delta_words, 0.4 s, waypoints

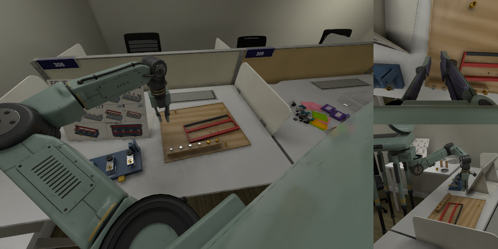R -115 437 438, 0 100 -1, 93 0 36, 21. Base. Head -32 48. Camera 543, 0 74 67, 100 0 0

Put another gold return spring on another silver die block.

R right 42 down 32 away 141 tipaway 1 ccw 1 B500500500
